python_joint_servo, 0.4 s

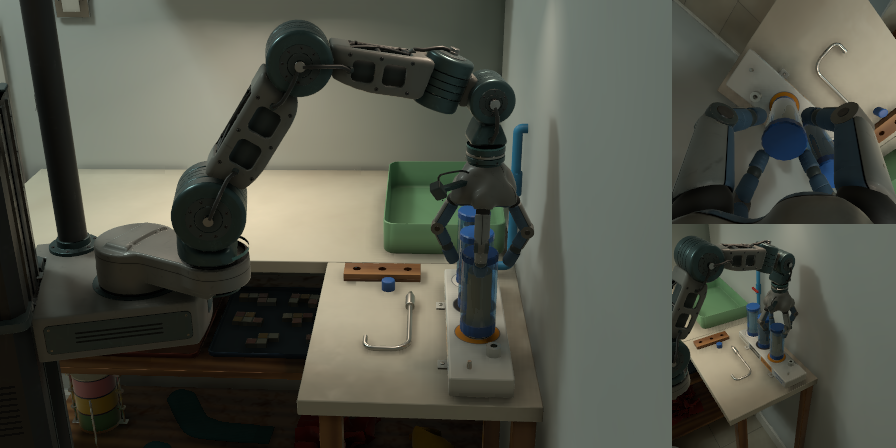R joints 41 -35 25 86 0 69 -77, 606 -157 179, -1 0 -100, 34 94 0, 68, tips 0 -43 158, 44 0 158, 0 43 157, -44 0 157. Torso joints 578. Base. Camera 150 -1413 812, 16 90 -40, 98 -19 -3
arm.servo_j([0.720, -0.610, 0.443, 1.501, 0.008, 1.203, -1.340])
arm.gripper.move(0.068)
arm.move_thumb(0.000, -0.043, 0.158)
arm.move_index(0.044, 0.000, 0.158)
arm.move_middle(0.000, 0.043, 0.157)
arm.move_ring(-0.044, 0.000, 0.157)
torso.move(0.578)
base.move(0.000, 0.000, 0.000)

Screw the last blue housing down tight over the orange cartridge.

arm.servo_j([0.795, -0.704, 0.471, 1.460, -0.007, 1.215, -2.212])
arm.gripper.move(0.065)
arm.move_thumb(0.000, -0.040, 0.158)
arm.move_index(0.041, 0.000, 0.158)
arm.move_middle(0.000, 0.041, 0.158)
arm.move_ring(-0.041, 0.000, 0.157)
